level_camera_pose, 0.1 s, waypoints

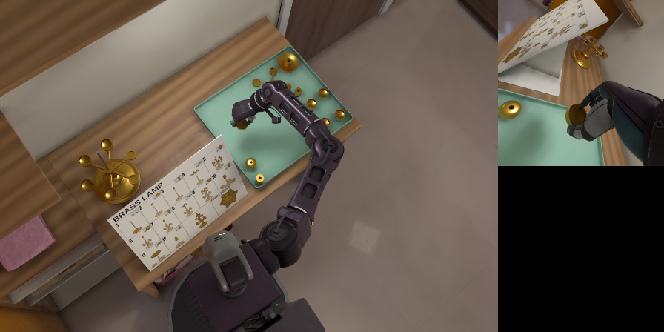R 72 1538 653, 0 100 -1, -98 0 -22, 21, tips 13 16 104, 12 61 105, 6 38 53, -9 34 48, -18 34 43. Base. Camera 1688, 6 95 31, 100 -6 0
R518885413500600499402500478021t500500500i500500500m500500500r500500500l500500500 B500500500

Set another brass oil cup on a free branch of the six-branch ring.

R499878412500600500406500465006t501517496i503484496r500501499l500501500 B500500499
